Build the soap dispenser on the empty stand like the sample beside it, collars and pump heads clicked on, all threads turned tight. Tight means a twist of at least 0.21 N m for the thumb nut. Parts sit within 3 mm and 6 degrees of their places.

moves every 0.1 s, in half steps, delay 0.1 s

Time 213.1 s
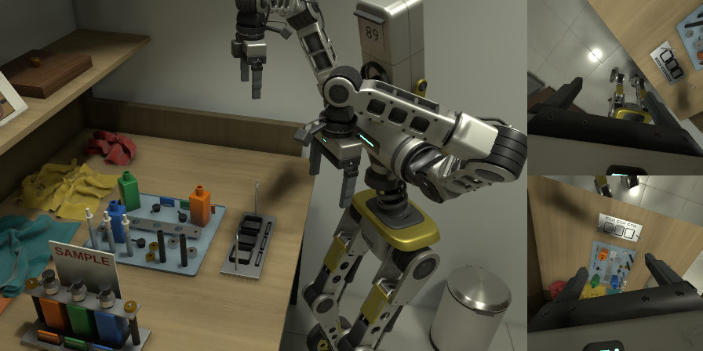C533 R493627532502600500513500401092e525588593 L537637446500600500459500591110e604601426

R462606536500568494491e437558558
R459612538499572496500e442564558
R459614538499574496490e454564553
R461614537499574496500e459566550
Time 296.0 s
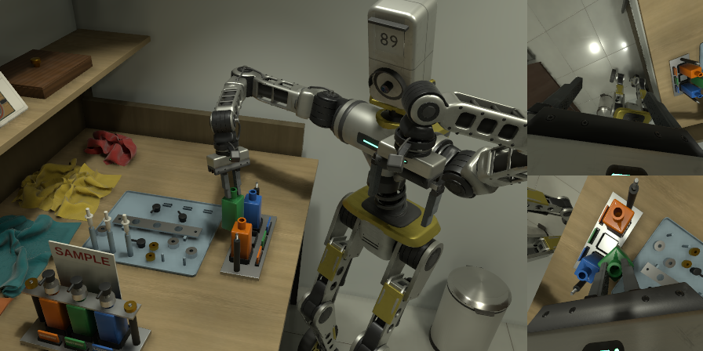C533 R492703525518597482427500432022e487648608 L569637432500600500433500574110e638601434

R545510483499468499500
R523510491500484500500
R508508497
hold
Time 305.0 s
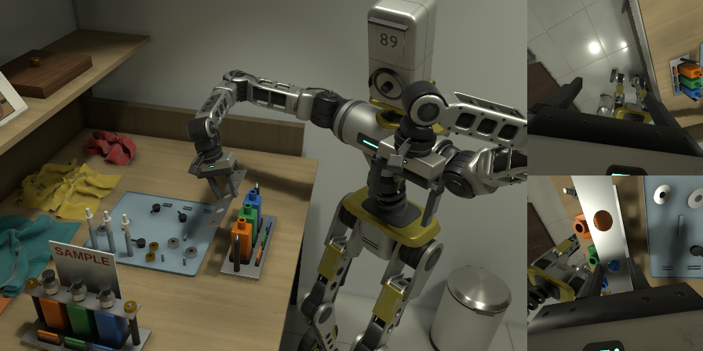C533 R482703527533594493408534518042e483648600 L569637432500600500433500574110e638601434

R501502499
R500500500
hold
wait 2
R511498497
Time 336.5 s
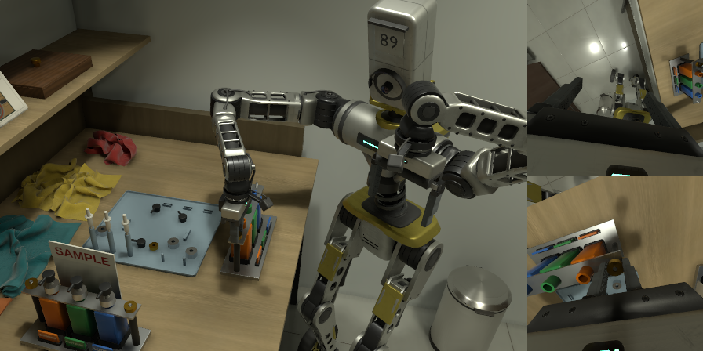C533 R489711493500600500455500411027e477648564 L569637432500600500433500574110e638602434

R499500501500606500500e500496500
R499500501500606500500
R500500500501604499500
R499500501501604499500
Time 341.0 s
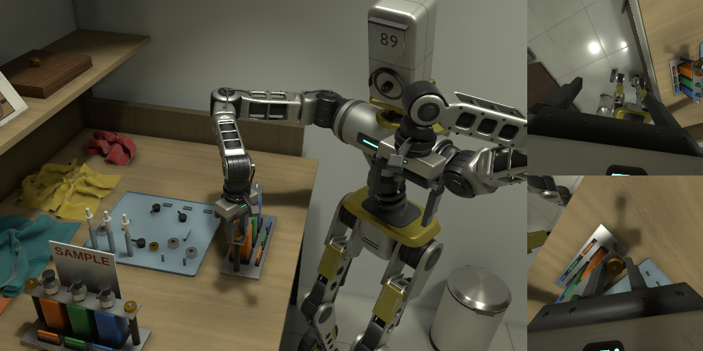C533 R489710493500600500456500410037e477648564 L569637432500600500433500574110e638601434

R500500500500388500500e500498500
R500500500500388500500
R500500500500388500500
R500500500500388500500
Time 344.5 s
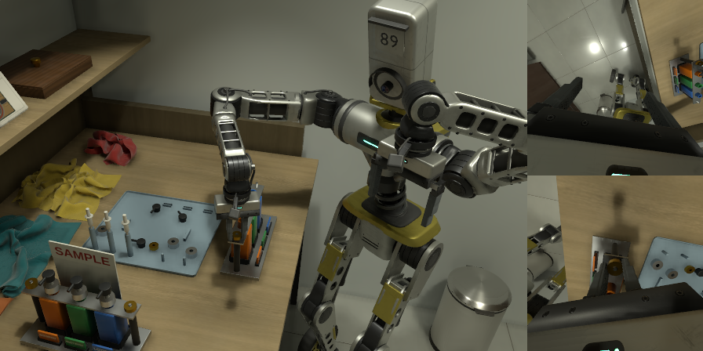C533 R489711493500600500400500508025e477647564 L569637431500600500433500574110e638601434

R500498503501604499500e501492496
R500498503501604499500
R501498501501604499500
R501498501501604499500
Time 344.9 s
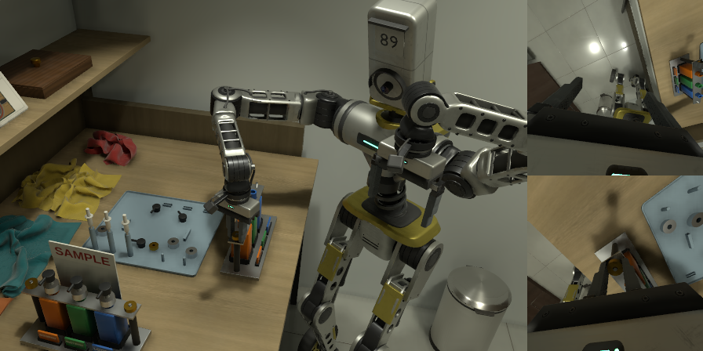C533 R489711493500600500436500577025e477646564 L569637431500600500433500574110e638602434

R501498501501604499500
R501498501501604499500
R501498501500604500500
R501498501500604500500e501492496
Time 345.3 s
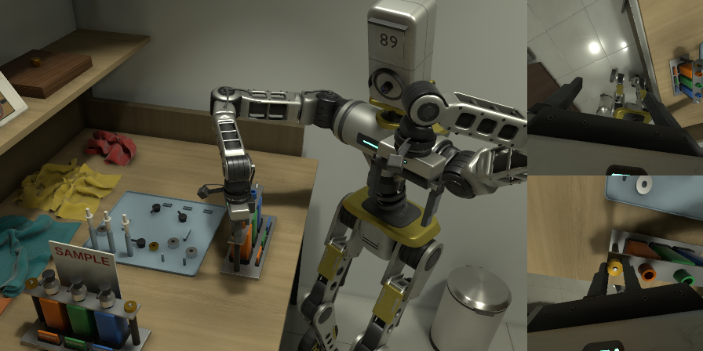C533 R489711493500600500509500600025e477647564 L569637432500600500433500574110e638602434

R501498501501604499500
R501498501500604500500
R500498500500598500500
R500498500500560500500
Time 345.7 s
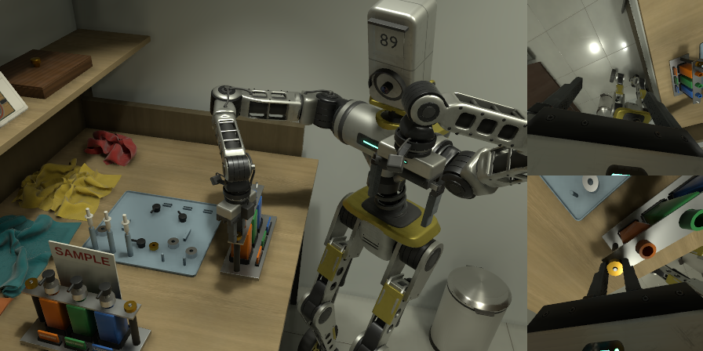C533 R489711493500600500570500572025e477646564 L569637431500600500433500574110e638602434

R500498500500522500500
hold
hold
hold
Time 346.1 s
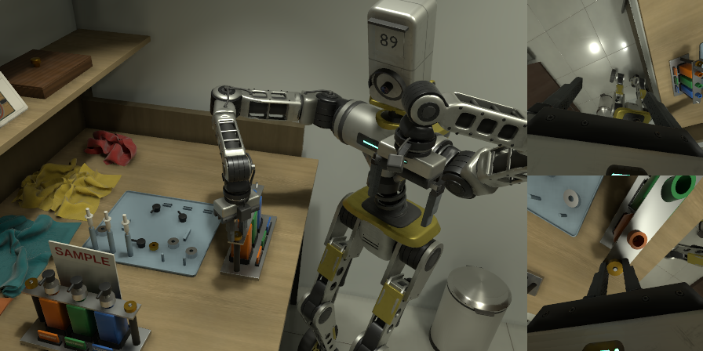C533 R489711493500600500582500558025e477646564 L569637432500600500433500574110e638602434

hold
hold
R500496500
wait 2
R500496500500452500511
R500496500500404500500e500498500
R500496500501390499500
R500502500501388499500
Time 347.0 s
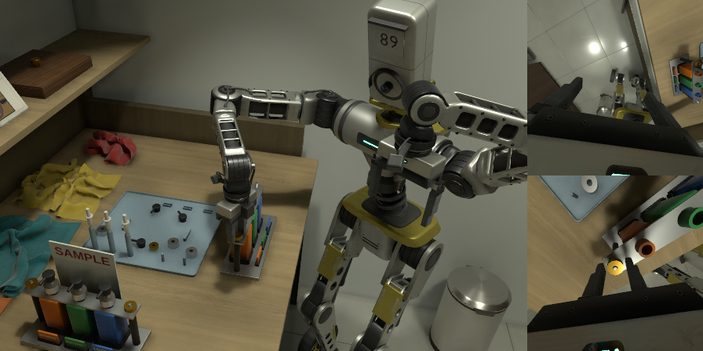C533 R489710493500600500538500592036e477646564 L569636432500600500433500574110e638601434

R501502501500388500500
R501500501500388500500e500500500
R500500500500388500500
R500500500500388500500
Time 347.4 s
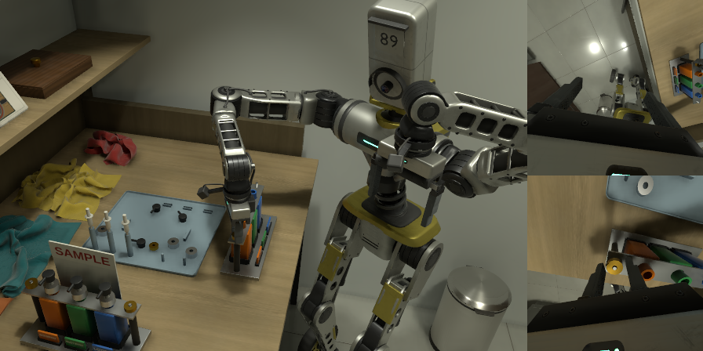C533 R489710493500600500456500590036e477646563 L569637432500600500433500574110e638601434

R500502500500388500500
R500500500499388499500e500498503
R500500500499388499500
R500500500500388500500
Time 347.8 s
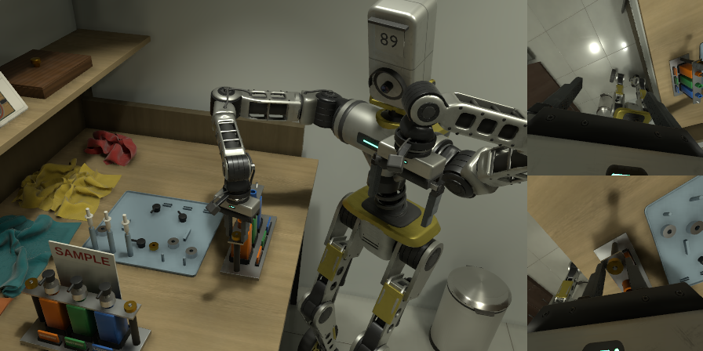C533 R489711493500600500404500526036e477647564 L569637432500600500433500574110e638601434

R500500500500388500500
R500500500500388500500
R500500500500388500500e500498500
R500500500500386500500
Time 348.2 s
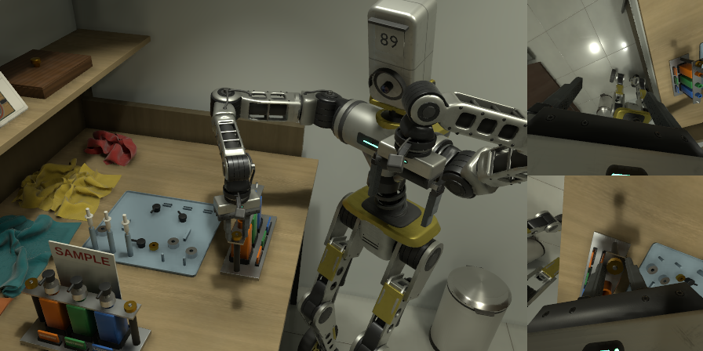C533 R489711493500600500416500445036e477647564 L569637432500600500433500574110e638601434

R500500500500386500500
R500500500500388500500
R500500500499388499500
R500500500501388499500e500498500
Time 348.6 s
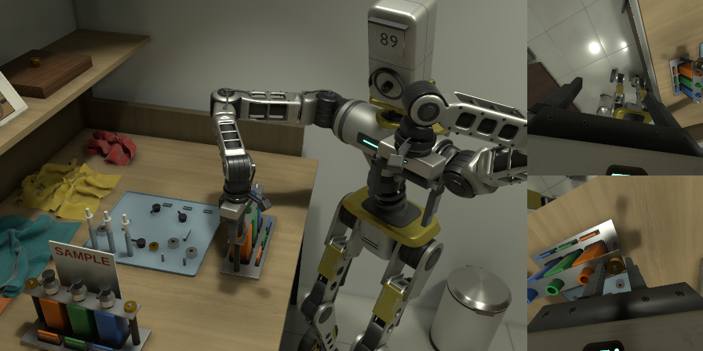C533 R489711493500600500487500401036e477648564 L569637432500600500433500574110e638601434

R500500500500388500500
R501500499500388500500
R500500500500388500500
R500500500500388500500
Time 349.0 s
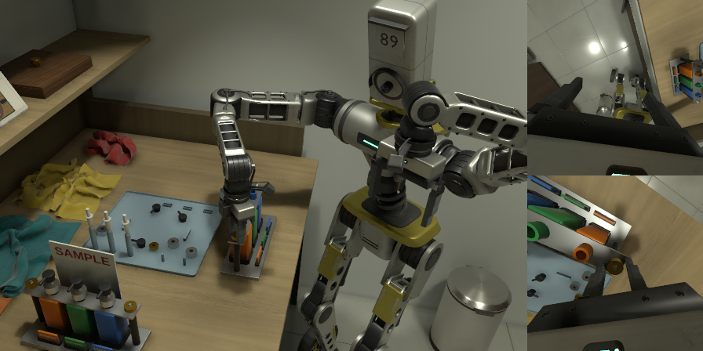C533 R489710493500600500573500432036e477648564 L569637432500600500433500574110e638601434

R499500501500388500500e500496503
R500500500500396500500
R500500500500436500500
R500500500500476500500
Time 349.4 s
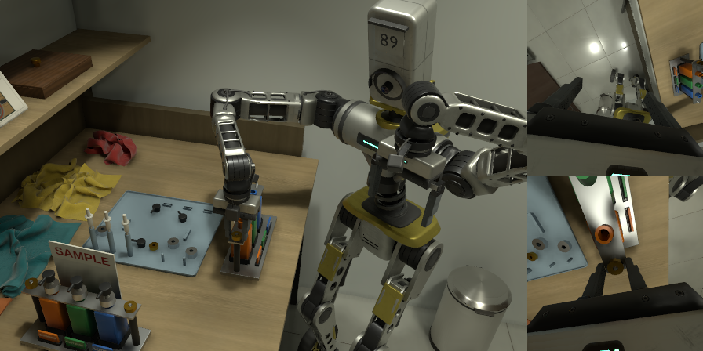C533 R489711493500600500599500484036e477648564 L569637432500600500433500574110e638602434

hold
hold
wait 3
R500502500
hold
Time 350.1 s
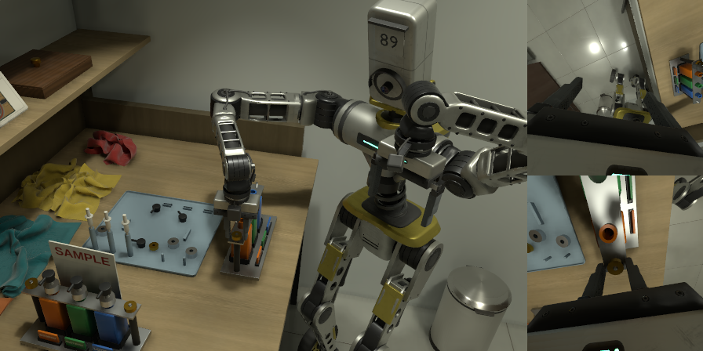C533 R489711493500600500599500486036e477648564 L569637432500600500433500574110e638602434

hold
hold
R500500500500544500481
R500500500500588500500
R500500500500604500500
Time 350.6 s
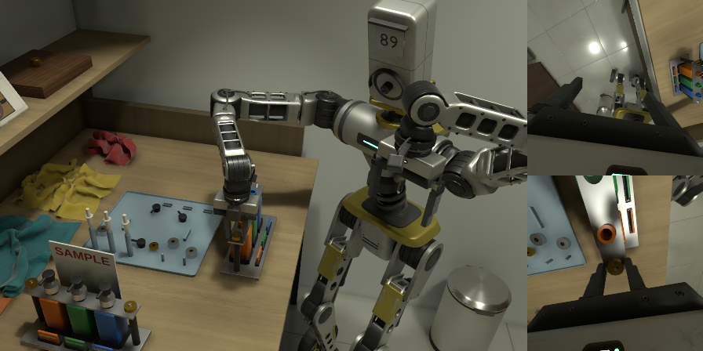C533 R489711493500600500590500455026e477649564 L569637432500600500433500574110e638602434

R500500500500604500500e500494500
R500500500500604500500
R500500500500604500500
R500500500500604500500
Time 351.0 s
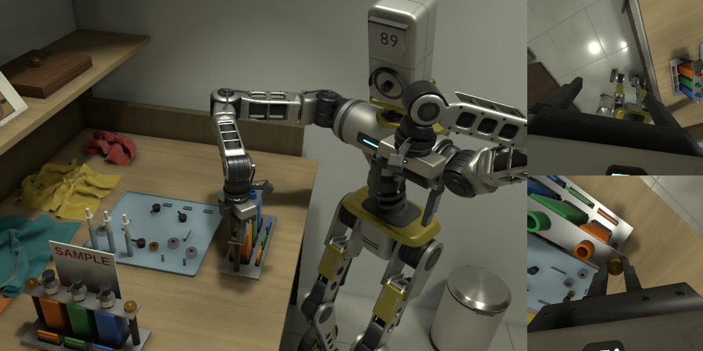C533 R489711493500600500541500409026e477648564 L569637432500600500433500574110e639601434

R500500500501604499500
R499500501501604499500e501494496
R499500501501604501500
R499500501501606501500
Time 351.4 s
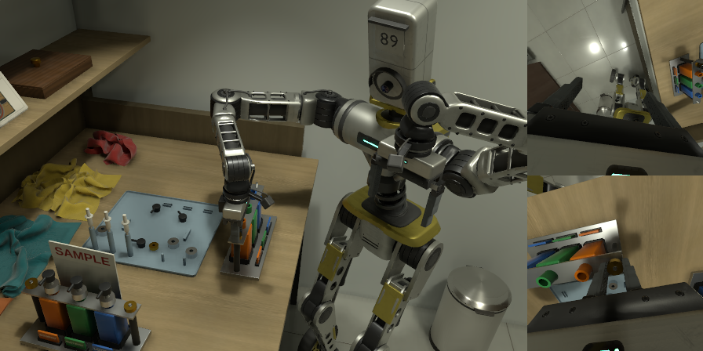C533 R489711493501600500464500407026e477648564 L569637432500600500433500574110e638602434

R499500501500606500500
R499500501500604500500
R499500501500604500500
R499500501500604500500e500492500
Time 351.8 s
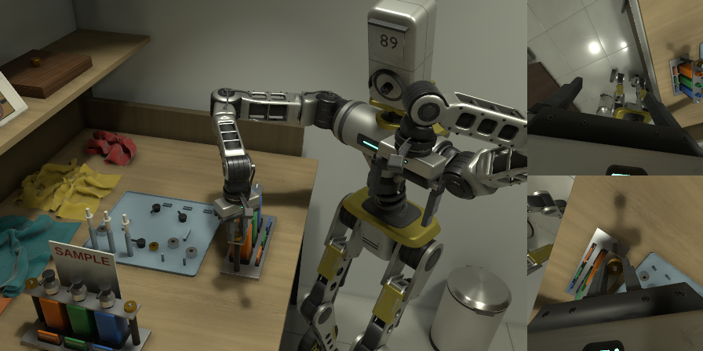C533 R489711493500600500405500469026e477648564 L569637432500600500433500574110e638602434

R499498501501604499500
R500498503501604499500
R500498503501604501500
R501498501501604501500
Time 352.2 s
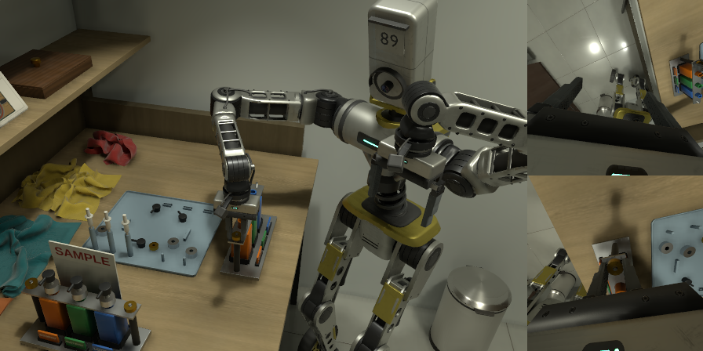C533 R489711493500600500411500546026e477647564 L569637431500600500433500574110e639601434

R501498501500604500500e501494496
R501498501500604500500
R501498501500606500500
R501498501501606499500
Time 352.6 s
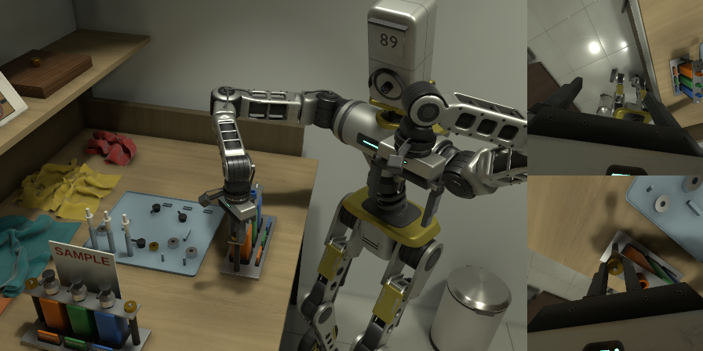C533 R489711493500600500459500591026e477646564 L569637431500600500433500574110e638602434

R500500500500490500500
hold
hold
R500500500500500500500
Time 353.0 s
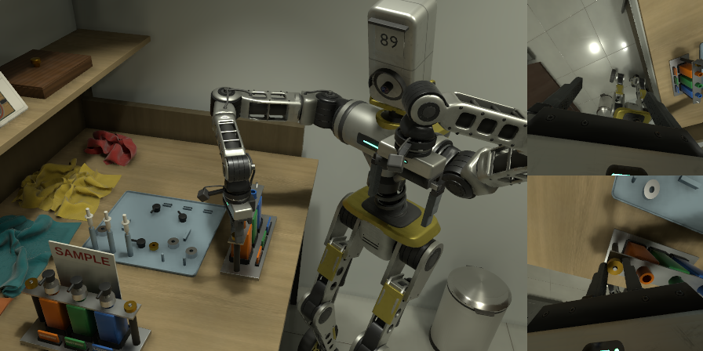C533 R489711493500600500465500594026e477647564 L569637432500600500433500574110e638602434

hold
hold
R500500500500514500500
R500500500500530500500
R500500500500530500500
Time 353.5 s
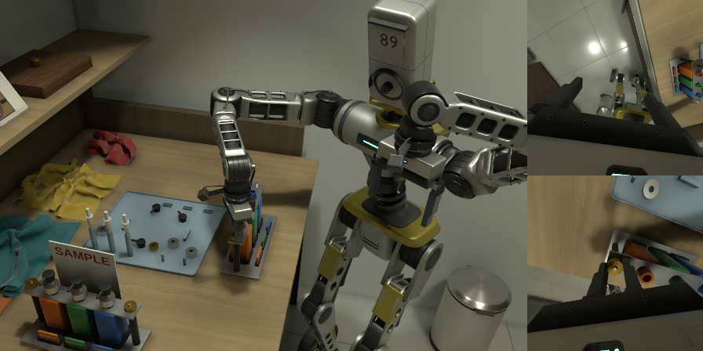C533 R489711493500600500473500596027e477647564 L569637432500600500433500574110e638602434

hold
hold
R500500500500522500500
R500500500500538500500
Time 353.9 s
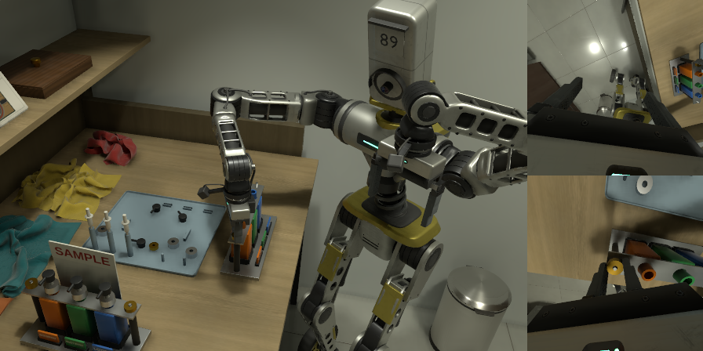C533 R489711493500600500484500599027e477647564 L569637432500600500433500574110e638602434

R500500500500528500500
hold
hold
R500500500500528500500e500492503
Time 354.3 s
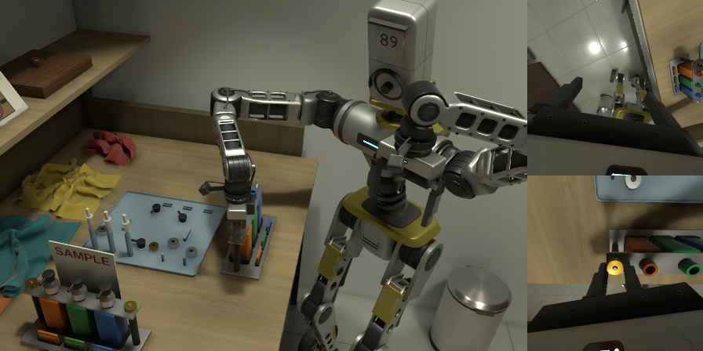C533 R489711493500600500496500600027e477647564 L569637432500600500433500574110e638602434

R500500500500552500500
R500500500500538500500
hold
R500500500500502500500
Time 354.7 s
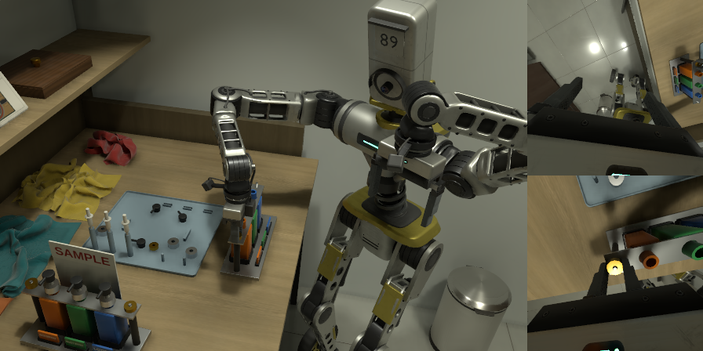C533 R489711493500600500521500598025e477646564 L569637432500600500433500574110e638602434

hold
R500500500500508500500
R500500500500542500500
R500500500500578500500
R499500501500598500500
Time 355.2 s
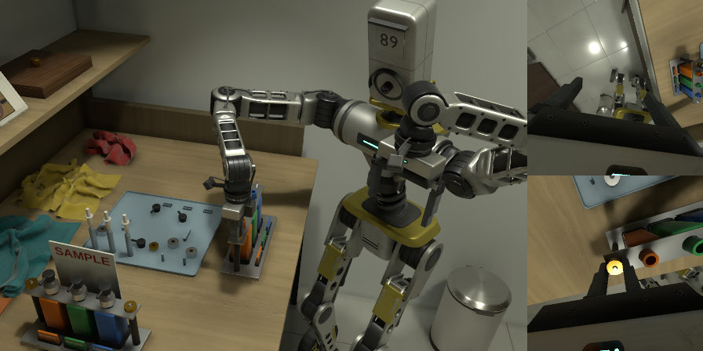C533 R489711493500600500540500592026e477646564 L569637432500600500433500574110e638602434

R500500500500470500500
hold
hold
hold
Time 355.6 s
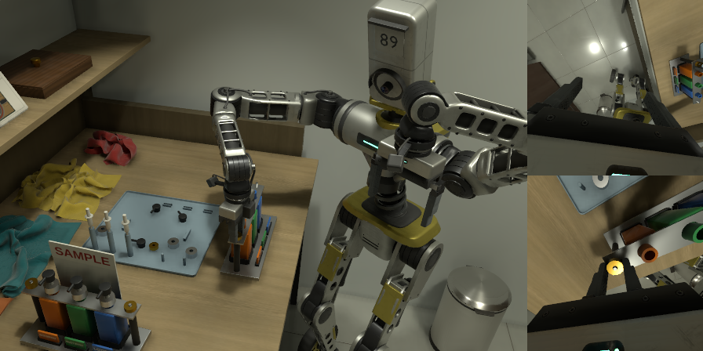C533 R489711493500600500535500594025e477647564 L569637432500600500433500574110e638602434

hold
R500500500500518500500
R500500500500532500500
R500500500500528500500
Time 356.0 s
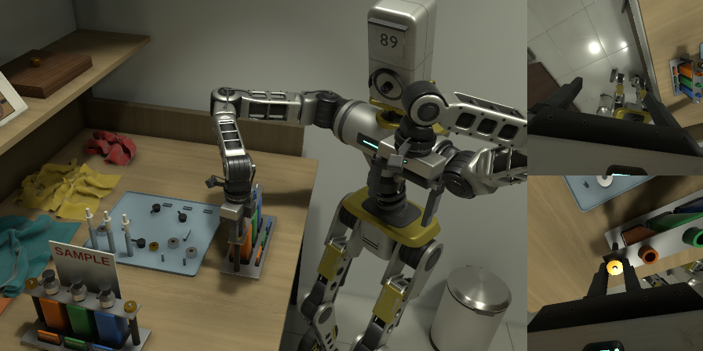C533 R490711493500600500544500590026e477647564 L569637432500600500433500574110e638602434

hold
hold
R500500500500514500500
R500500500500522500500
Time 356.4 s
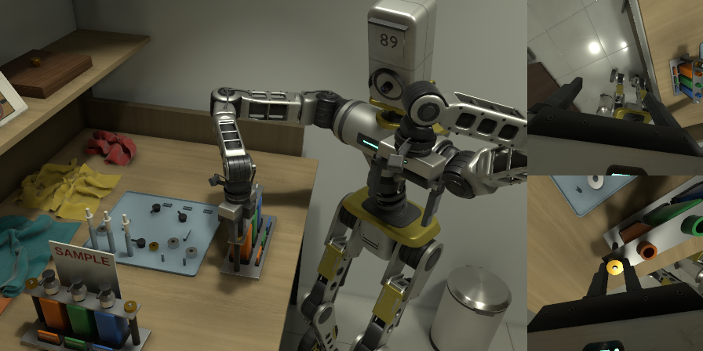C533 R490711493500600500551500586026e477647564 L569637432500600500433500574110e638602434

R499500501500516500500
R499500501500508500500
hold
hold
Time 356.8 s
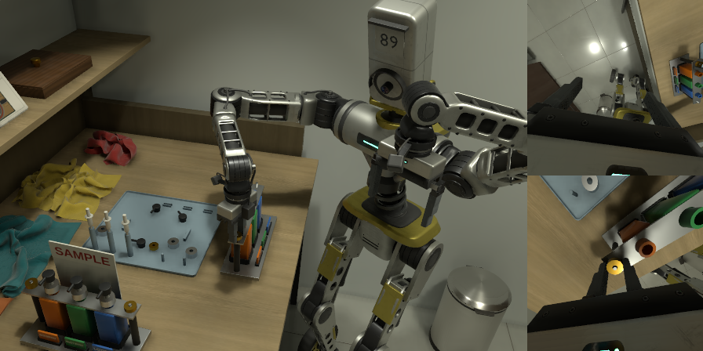C533 R490711493500600500556500583027e477647564 L569637432500600500433500574110e638602434

R499500501500522500500
R499500501500538500500e500492503
R500500500500530500500
hold
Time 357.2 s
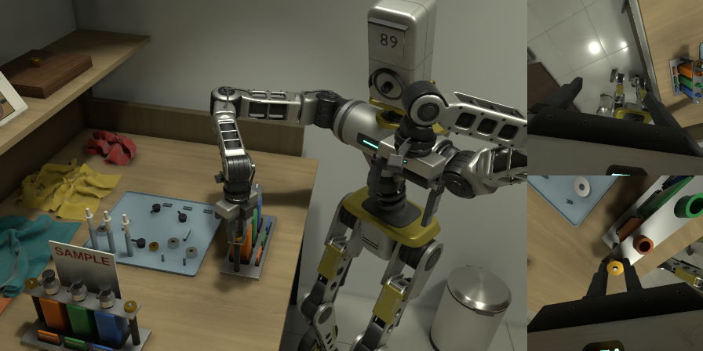C533 R489711493500600500569500572027e477646564 L569637432500600500433500574110e638601434

hold
R501500499500462500510
R501500499500424500509
R500500500500408500500
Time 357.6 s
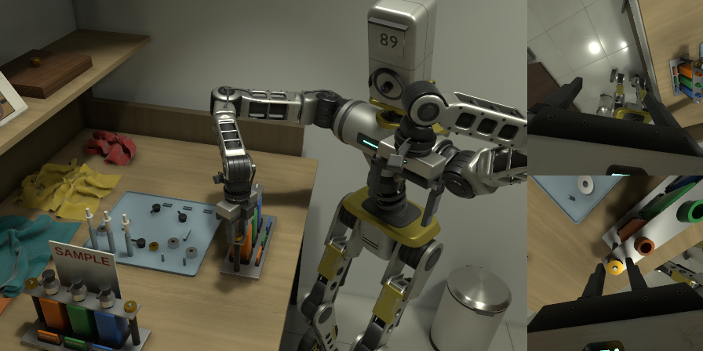C533 R489711493500600500547500588036e477647564 L569637432500600500433500574110e638601434

R499500501500408500500
R500500500500408500500
R500500500500414500500
R500500500500446500500
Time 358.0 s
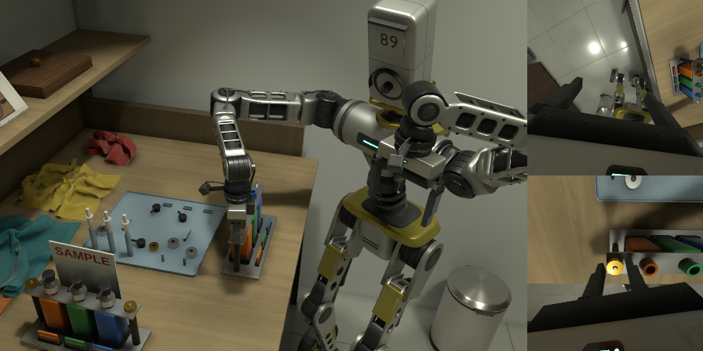C533 R489711493500600500476500597036e477648564 L569637432500600500433500574110e638601434

hold
hold
hold
R500500500500546500481e501492496
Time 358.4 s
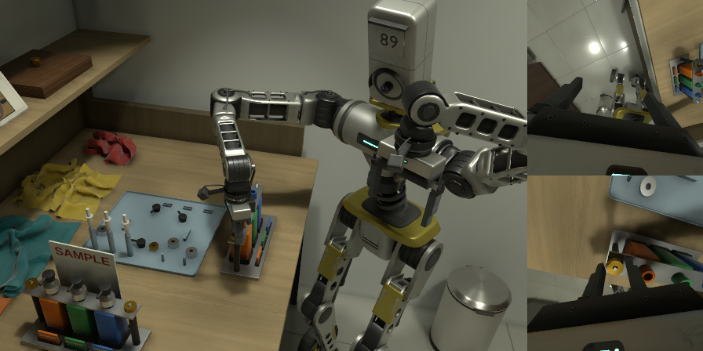C533 R489711493500600500473500596036e477648564 L569637432500600500433500574110e638601434

R500500500500590500500
R500500500500606500500
R500500500500604500500
R500500500500580500500
